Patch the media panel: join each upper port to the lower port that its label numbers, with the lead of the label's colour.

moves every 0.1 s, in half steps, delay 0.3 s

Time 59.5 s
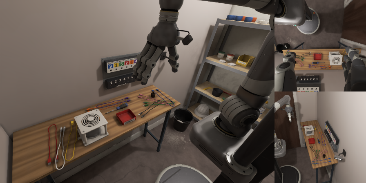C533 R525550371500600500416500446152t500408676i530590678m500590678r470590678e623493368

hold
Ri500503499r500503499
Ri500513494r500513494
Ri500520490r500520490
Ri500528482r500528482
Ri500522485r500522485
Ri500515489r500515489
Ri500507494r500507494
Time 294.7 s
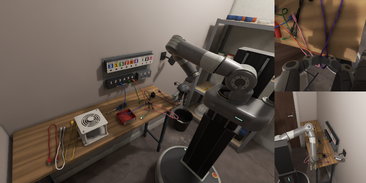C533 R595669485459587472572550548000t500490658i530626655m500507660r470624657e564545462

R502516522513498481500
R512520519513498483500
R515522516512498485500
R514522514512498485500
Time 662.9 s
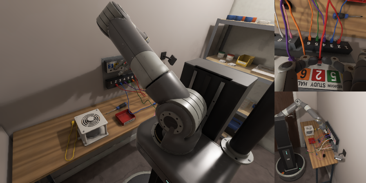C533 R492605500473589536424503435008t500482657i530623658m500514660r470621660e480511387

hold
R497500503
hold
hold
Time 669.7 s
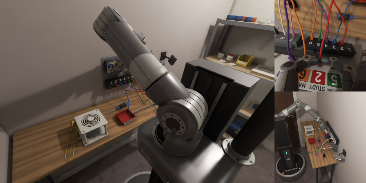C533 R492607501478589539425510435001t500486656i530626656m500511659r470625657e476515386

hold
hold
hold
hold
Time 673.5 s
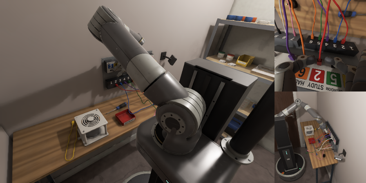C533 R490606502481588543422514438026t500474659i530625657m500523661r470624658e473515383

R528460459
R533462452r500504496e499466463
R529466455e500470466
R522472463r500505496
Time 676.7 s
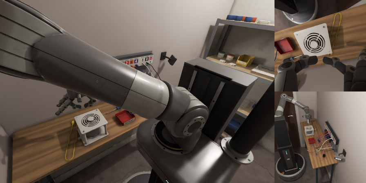C533 R429627396497600509405500469014t500480658i530624658m500517660r470625657e456512306

R453556436491506501500
R458560442
R462562448496502500500
R471568457496504500500
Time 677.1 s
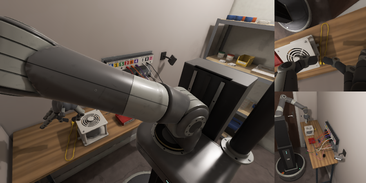C533 R416638379498600503403499475014t500480658i530624658m500517660r470625657e454517301

R483572472
R494572487e482548502
R499570497e483548506
R504562501499500502500e484544509
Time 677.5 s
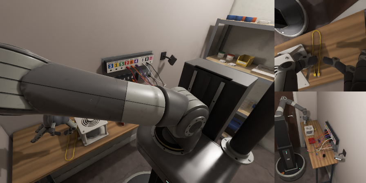C533 R409653369498600500402498478014t500480658i530624658m500517660r470625657e451526299

R503550503e488532508
R504528501
R502508501
hold
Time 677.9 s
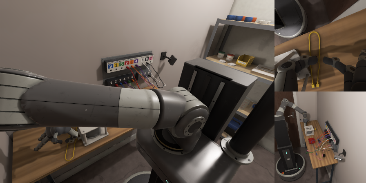C533 R409668368498600500402498478014t500480658i530624658m500517660r470625657e447537300

hold
R500520500
R500538500
R500542500
R498536499
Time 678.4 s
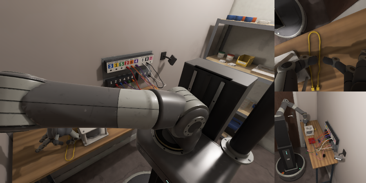C533 R409670368498600499402498478014t500480658i530624658m500517660r470625657e446539301

R500530500
R500524500
R500514500
hold
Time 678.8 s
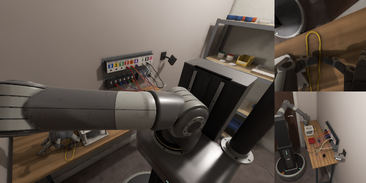C533 R409678368498600499402498478014t500480658i530624658m500517660r470625657e445545302

hold
Rt500504501m500495500
hold
Rm500495500
Rt500504500m500495500
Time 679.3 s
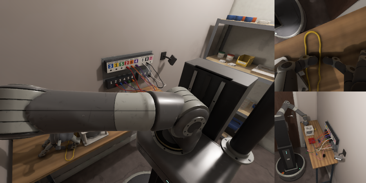C533 R409681368498600500402498478014t500481657i530624658m500517660r470625657e444547303

Rm500495500
Rt500504500m500495500
Rm500495500
Rt500504500m500495500
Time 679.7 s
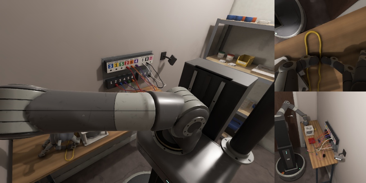C533 R409681368498600500402498478005t500484658i530624658m500512660r470625657e444547303

Rm500495500
Rt500503499m500495497r500499501
Rt500511493i500498502m500482488r500494505
Rt500518488i500494505m500472478r500493506
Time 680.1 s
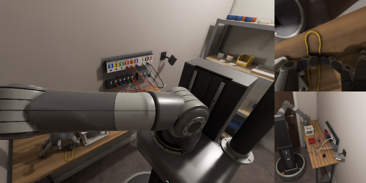C533 R409681368498600500402498478000t500486658i530624658m500507661r470625657e444547303

Rt500520487i500490508m500469475r500493506
Rt500520487i500491507r500492506
Ri500492506r500492506
Ri500492506r500492506
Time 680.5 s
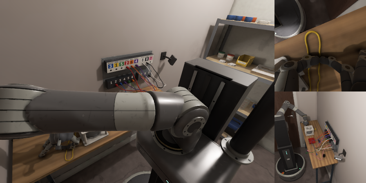C533 R409681368497600500402497478000t500487657i530620661m500507660r470619661e444547303

Rt500520486i500492505r500492505
R501502498501498498500i500492505m500469474r500492505
R496488492501492498500i500493505r500492505
R492478486500486496500i500492505m500468474r500492505
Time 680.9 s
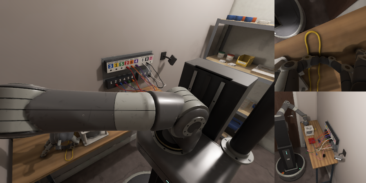C533 R408681368497600499402497478000t500487658i530614666m500507661r470614666e444546303

R487480484501480496500i500492505r500492505
R487488484501476498500i500497502r500492505
R487496484500474500500i500497502r500493504
R486498486500474500500t500521486i500498501r500496502
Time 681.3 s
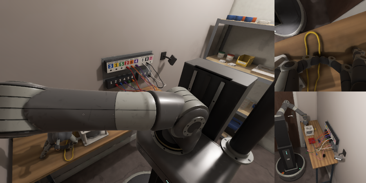C533 R407678366497600499404497471000t500487658i530606671m500507661r470606671e445544302

R486498486500474500500i500499500
R486498486500474500500r500499500
R488500487500474500500t500521485i500499500m500467473r500499500
R488504487500478500500i500496502r500498501
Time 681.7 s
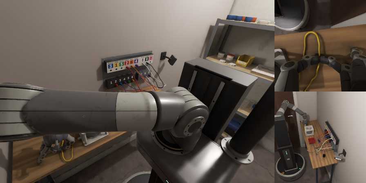C533 R404677363498600499412497452000t500488658i530602674m500507661r470598675e445544300

R490516488500484500500r500497501
R492522493500490500500i500496502m500467472
R497514497
Ri500497501
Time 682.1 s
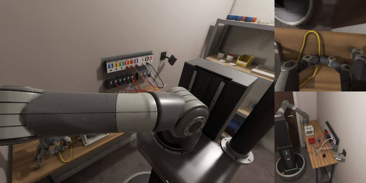C533 R401678360498600499422498437000t500488659i530600674m500507662r470597676e446545299

Ri500497501
Ri500497501
Ri500496502
R493506495
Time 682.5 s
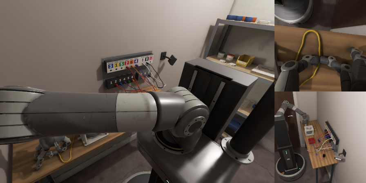C533 R400679360496600497424495435000t500488659i530599675m500507662r470595676e445546300

R479502488
R469504484
R467508486
R476510489
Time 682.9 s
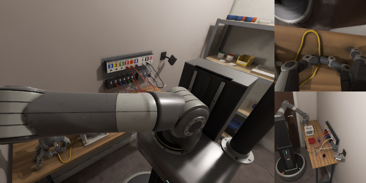C533 R399679359496600497424495435000t500488659i530596676m500507662r470595676e445546300

R489510496
hold
R499510497
hold
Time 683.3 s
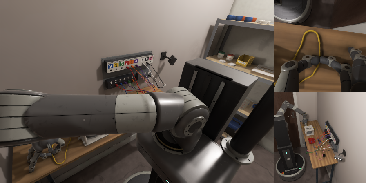C533 R393679357496600497424495435000t500488659i530596676m500507662r470595676e445548300

hold
hold
hold
hold
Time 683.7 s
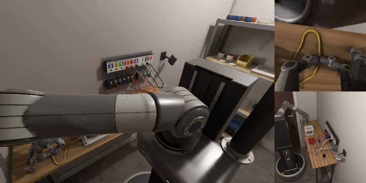C533 R393679357496600497425495435000t500488659i530596676m500507662r470595676e445548300

Rm500468473r500501500
Rt500513490i500506497m500479482r500508496
Rt500498496i500513493m500500494r500511495
Rt500489499i500525485m500513498r500525484
Rt500488500i500518488m500516499r500523484
Rt500489502i500517487r500518486
